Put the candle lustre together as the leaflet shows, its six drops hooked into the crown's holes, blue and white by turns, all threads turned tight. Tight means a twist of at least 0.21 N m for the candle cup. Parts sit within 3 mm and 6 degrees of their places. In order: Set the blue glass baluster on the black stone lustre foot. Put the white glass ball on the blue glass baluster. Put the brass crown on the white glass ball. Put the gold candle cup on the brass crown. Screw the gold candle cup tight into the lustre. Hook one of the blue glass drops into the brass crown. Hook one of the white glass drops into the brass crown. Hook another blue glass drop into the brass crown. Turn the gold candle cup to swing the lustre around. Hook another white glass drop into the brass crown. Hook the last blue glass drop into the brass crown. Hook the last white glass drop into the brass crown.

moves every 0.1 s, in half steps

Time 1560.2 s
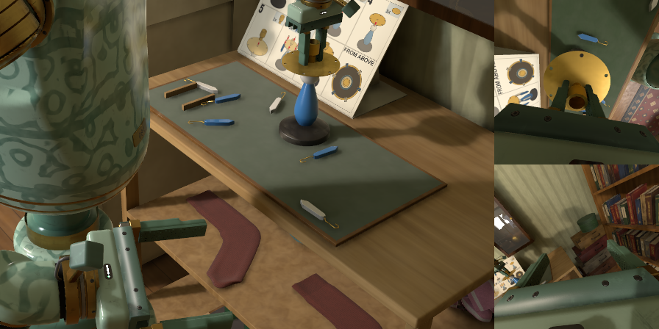C535 R498645409595507531529525408110e376632409 L537689621500600499420500440029e491582642

L500502500500500500515
hold
hold
hold
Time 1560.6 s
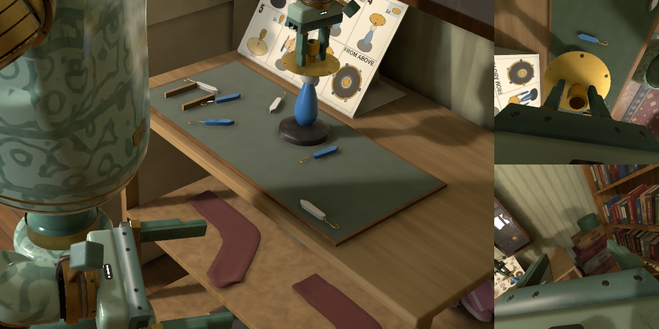C535 R498645409595507531529525408110e376632409 L537689621500600499420500440044e491582642

L500500500500500500460
L500500500500500500460
L500500500500500500471
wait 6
L500502500
hold
hold
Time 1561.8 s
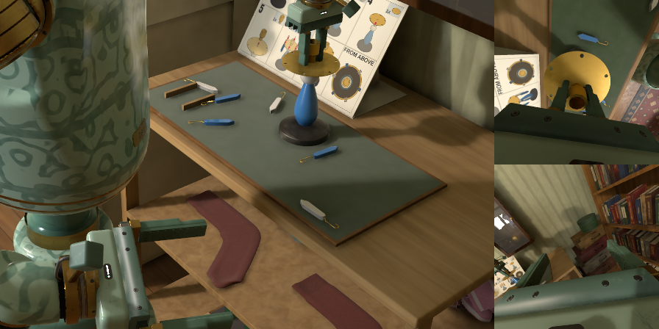C535 R498645409595507531529525408110e376632409 L537689621500600499420500440029e491582642

L500502500500500500515
hold
hold
hold
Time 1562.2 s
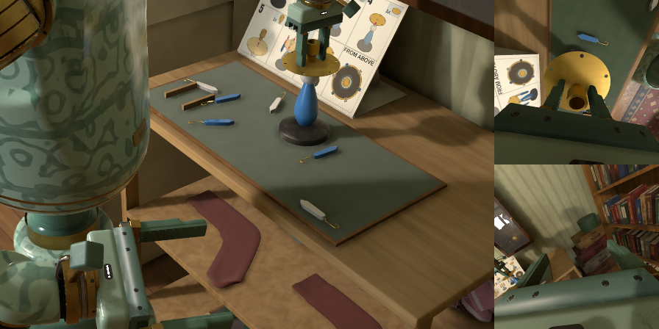C535 R498645409595507531529525408110e376632409 L537689621500600499420500440044e491582642

L498500500498500500460
L498500500498500500460
L500500502500500498471
hold
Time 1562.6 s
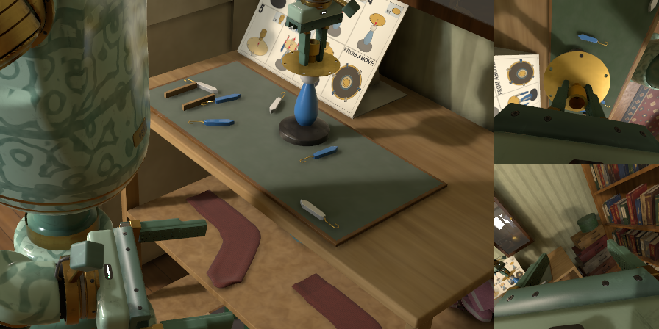C535 R498645409595507531529525408110e376632409 L537689621500600499420500440029e491582643

L500500500500500500500
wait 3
L498502500
hold
hold
L498502502500500500515
hold
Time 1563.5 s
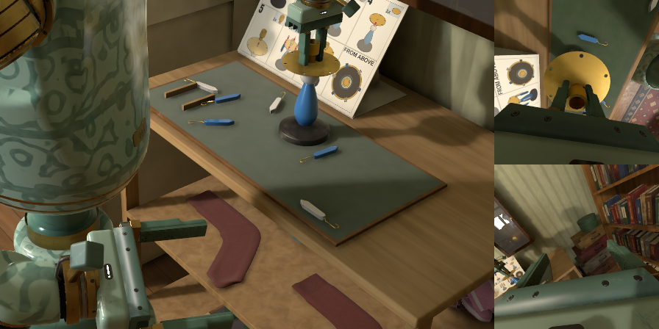C535 R498645409595507531529525408110e376632409 L537689621500600499420500440040e491582643

L500500500
hold
L500500500500500500460
L500500500500500500460
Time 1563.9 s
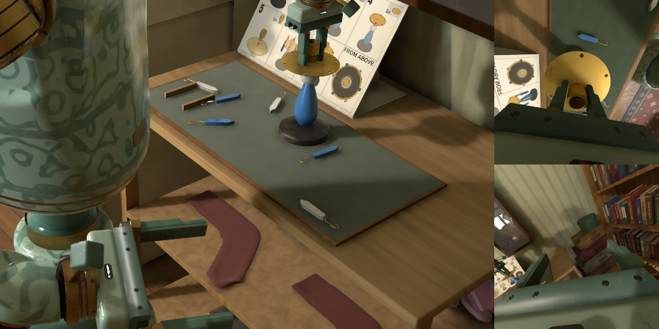C535 R498645409595507531529525408110e376632409 L537689621500600499420500440029e491582643

L500500500500500500468
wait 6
L500502500
hold
hold
L500502500500500500515
hold
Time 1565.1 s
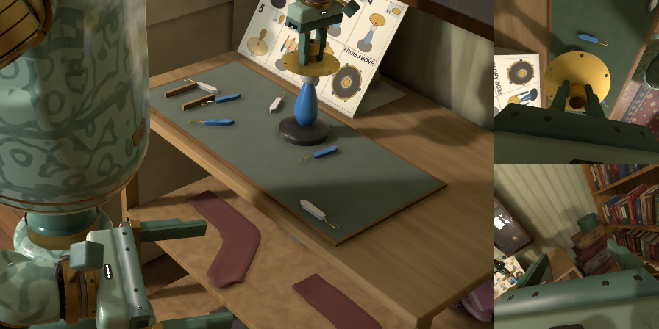C535 R498645409595507531529525408110e376632409 L537689621500600499420500440042e491582642

L500500500
hold
hold
L498500500500500500460
L500500500500500500460
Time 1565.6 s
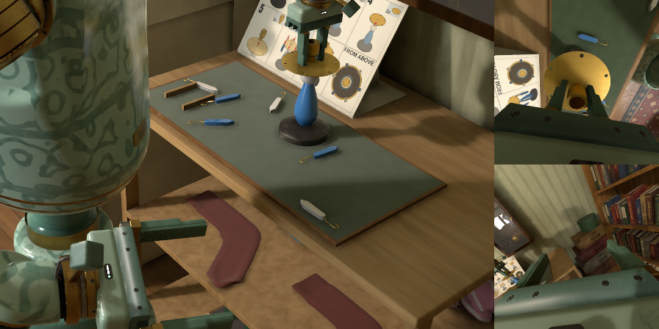C535 R498645409595507531529525408110e376632409 L537689621500600499420500440029e491582642

L500500500500500500465
hold
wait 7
L500500500500500500515
hold
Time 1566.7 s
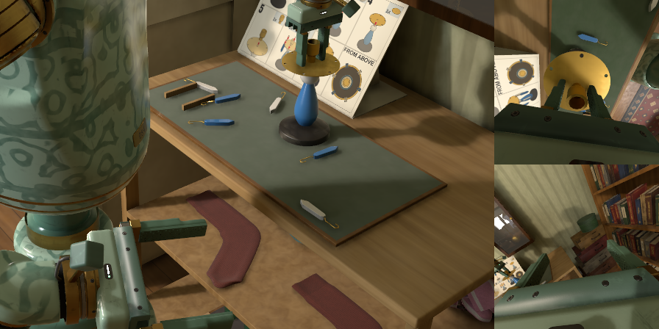C535 R498645409595507531529525408110e376632409 L537689621500600499420500440044e491582642

hold
hold
L500500500500500500460
L500500500500500500460
L500500500500500500461
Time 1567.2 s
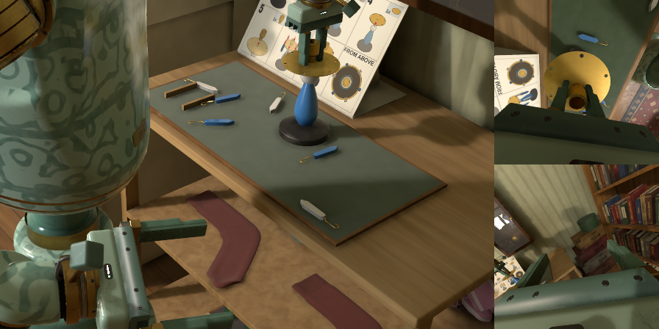C535 R498645409595507531529525408110e376632409 L537689621500600499420500440029e491582642

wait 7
L500502500
hold
hold
L500502500500500500515
hold
L498500500
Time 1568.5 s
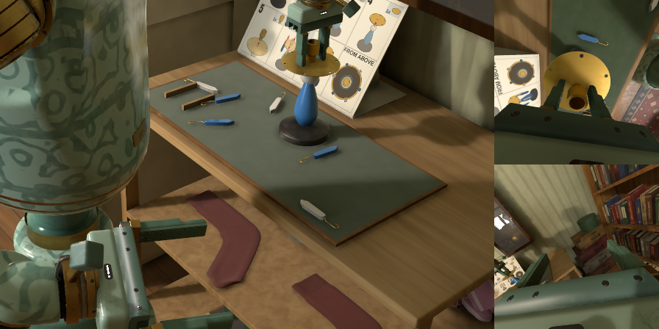C535 R498645409595507531529525408110e376632409 L537689621500600499420500440044e491582642

hold
hold
hold
L500500500500500500460
L500500500500500500460
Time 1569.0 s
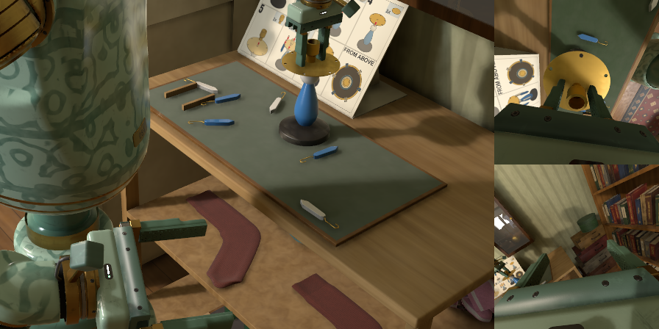C535 R498645409595507531529525408110e376632409 L537689621500600499420500440039e491582642

L500500500500500500461
hold
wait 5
L500500500500500500515
hold
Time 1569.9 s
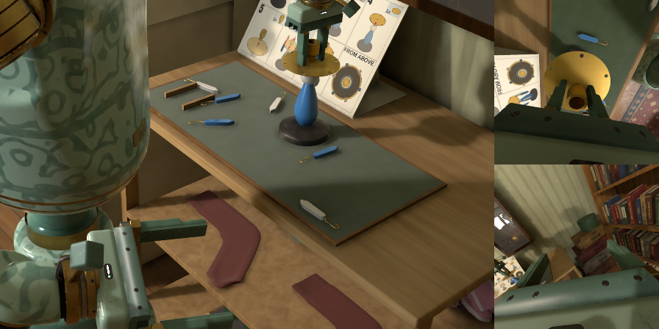C535 R498645409595507531529525408110e376632409 L537689621500600499420500440044e491582642

hold
hold
L500500500500500500460
L500500500500500500460
L500500500500500500461
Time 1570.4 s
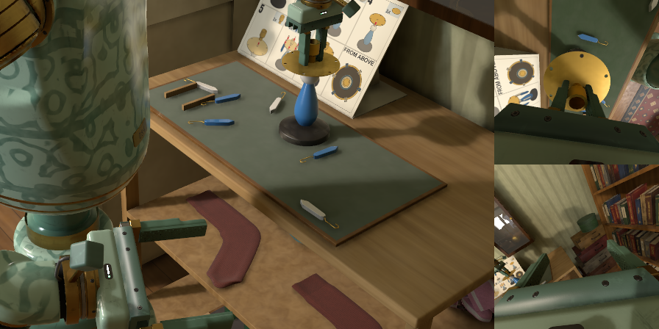C535 R498645409595507531529525408110e376632409 L537689621500600499420500440029e491582642

hold
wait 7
L498502500500500500515
hold
L500500500
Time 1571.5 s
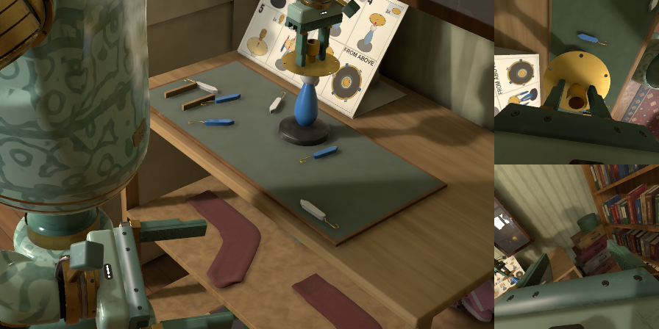C535 R498645409595507531529525408110e376632409 L537689621500600499420500440044e491582642

hold
L500500502500500500460
L500500500500500500460
L500500500500500498471
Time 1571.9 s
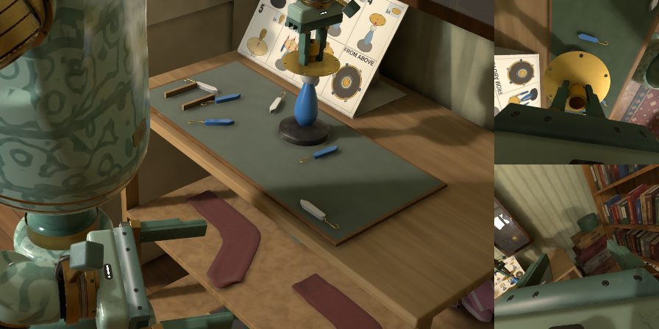C535 R498645409595507531529525408110e376632409 L537689621500600499420500440029e491582642

hold
hold
L500500500500500500500
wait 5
L500502500
hold
hold
L498502500500500500515
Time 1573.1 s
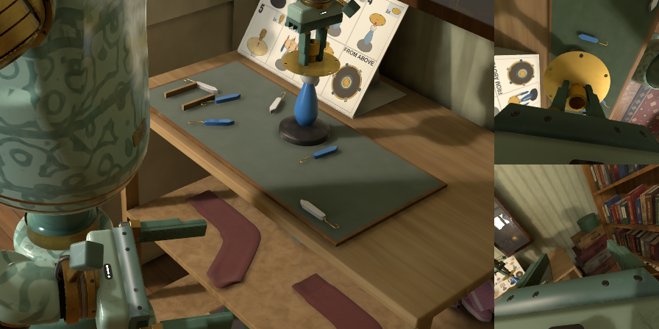C535 R498645409595507531529525408110e376632409 L537689621500600499420500440031e491582642

hold
L498500500
hold
L500500502
L500500502500500500460
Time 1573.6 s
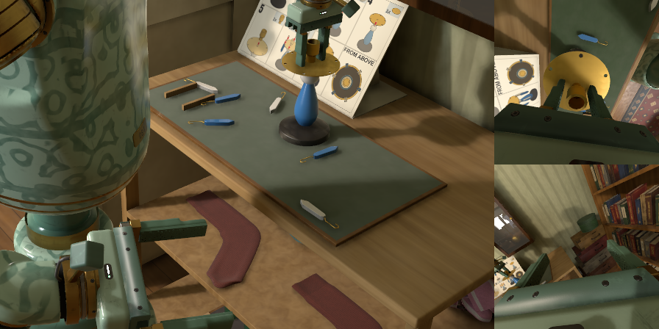C535 R498645409595507531529525408110e376632409 L537689621500600499420500440044e491582642

L500500500500500500460
L500500500500500500460
hold
L500500500500500500461
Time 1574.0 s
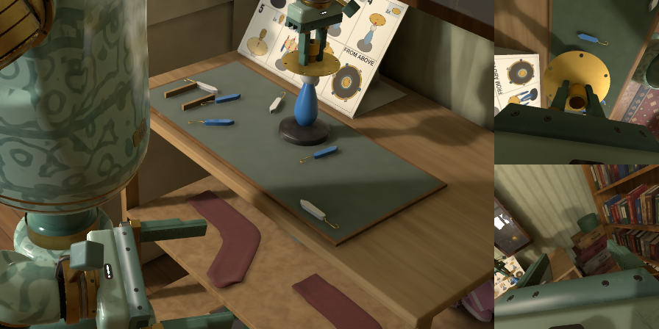C535 R498645409595507531529525408110e376632409 L537689621500600499420500440029e491582642

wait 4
L500502500
hold
hold
L500502500500500500515
hold
hold
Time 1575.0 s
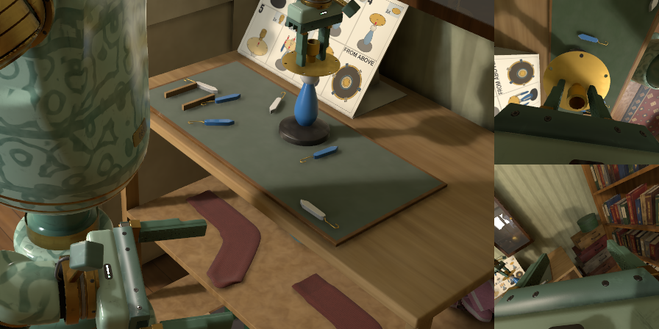C535 R498645409595507531529525408110e376632409 L537689621500600499420500440044e491582642

hold
L500500500500500500460
L500500500500500500460
L500500500500500500471
